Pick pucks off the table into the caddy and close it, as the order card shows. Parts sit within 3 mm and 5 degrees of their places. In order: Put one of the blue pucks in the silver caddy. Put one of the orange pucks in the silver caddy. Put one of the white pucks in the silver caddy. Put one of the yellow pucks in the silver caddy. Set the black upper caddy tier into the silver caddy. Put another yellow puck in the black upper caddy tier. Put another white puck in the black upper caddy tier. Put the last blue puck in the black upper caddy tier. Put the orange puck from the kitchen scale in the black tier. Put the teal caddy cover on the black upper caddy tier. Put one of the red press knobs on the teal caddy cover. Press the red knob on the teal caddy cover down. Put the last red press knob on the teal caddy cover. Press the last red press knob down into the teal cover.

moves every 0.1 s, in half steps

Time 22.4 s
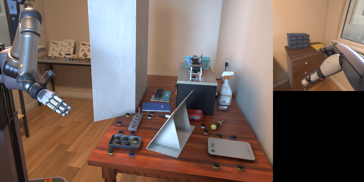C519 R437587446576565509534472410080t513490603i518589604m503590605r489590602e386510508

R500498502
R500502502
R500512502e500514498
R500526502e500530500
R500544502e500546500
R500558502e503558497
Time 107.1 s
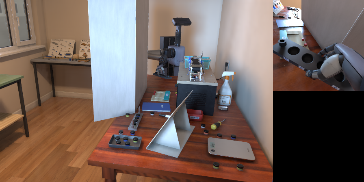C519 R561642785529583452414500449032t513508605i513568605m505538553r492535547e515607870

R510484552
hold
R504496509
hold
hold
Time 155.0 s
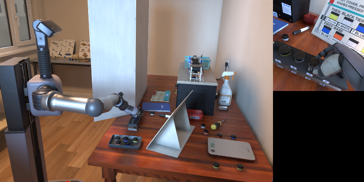C519 R499659587516585551595500470017t514519604i513560605m505538553r491536547e451608500

Rt499492500i500508500m500500505r501498505
Rt498493500i500508500m500500505r501498505
Rt497494500i499506500m500500505r500499505
Rt498498500m500499504r500500504
R499480498500502500500t499501500i499498500m500499504
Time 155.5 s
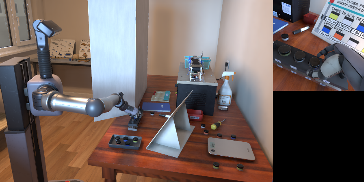C519 R499660587516585551595500470029t512511604i512569605m505537561r492534554e451608500

R498454493500504500500t500507500i500494500m500500502
R497432468500510500500t501512499i501489500m500500499r500500499
R492424434500514500500t501516497i502486498m500500497r500500497e479464445
R490432399500520500500t500496500i500502500m500500501r500500501e465472417
R486448373500522498500i499507501e451480399
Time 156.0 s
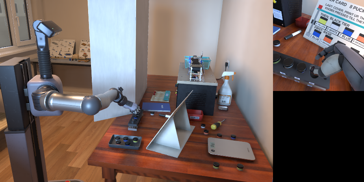C519 R499648577520585549593500462015t513520603i513560605m505536561r492534554e449603493

R485466360500522498500m500500502e439490390
R487480355500522498500e428496390
R487490353500524500500i500501500e423502396
R489496353500524500500e415508401
R491498352500524500500
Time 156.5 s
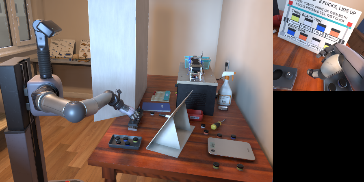C519 R497645548528584546586499448025t513513604i513565605m505536562r492534555e436602473

R495500353500524500500
R500500352500524500500
R504500353500522498500
R510500352500522498500
R514500351500524498500
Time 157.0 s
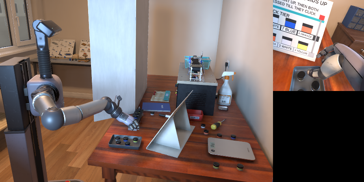C519 R498645519536583542577499436025t513513604i513565605m505536562r492534555e418604459

R522500353500524500500
R528500354502524500500
R534500356502524499500
R538500355500524498500
R544498356500524498500
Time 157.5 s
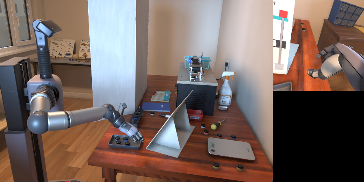C519 R504645491542583537566500425025t513513604i513565605m505536562r492534555e406605453

R549498360500524498500
R553500361500524498500
R554500363500524498500
R556500364500524498500
R556498364500524498500e536500511
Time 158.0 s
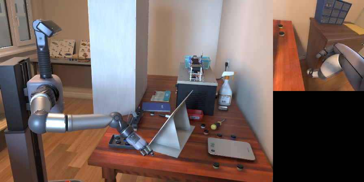C519 R515645464548582531553500415025t513513604i513565605m505536562r492534555e407605454

R554498371500522498500e542502514
R547498386500520498500
R535498416500516500500
R520498451
hold
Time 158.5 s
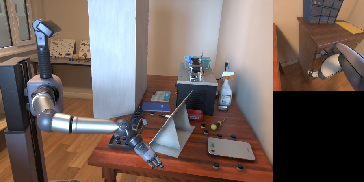C519 R523646445551582526544501410025t513513604i513565605m505536562r492534555e414605457

R502496492
hold
hold
hold
B500496503
B501487510
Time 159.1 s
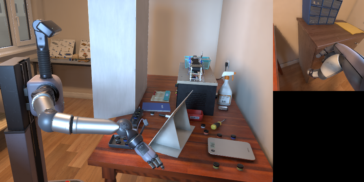C519 R524645445551582525544500410025t513513604i513565605m505536562r492534555e415605457

B501473519
B502460529
B503449537
B504442543
B504437546
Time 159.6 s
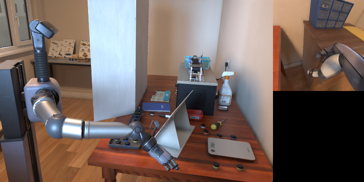C519 R539645442548582531553500415025t513513604i513565605m505536562r492534555e430605442

B505436547
B505437546
B504442543
B503450537
B503460529
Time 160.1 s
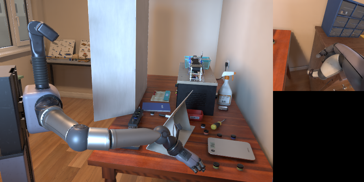C519 R562646440542582538566501425025t513513604i513565605m505536562r492534555e454605424

R497496505 B502472520
B501486511
B500494506
R495494505499500498500 B499492510
B498483519
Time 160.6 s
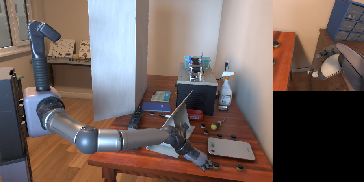C519 R568645443541582540570500428025t513513604i513565605m505536562r492534555e462605420

R501504494 B498472529
B498463539
B499455548
B499449555
B499443561
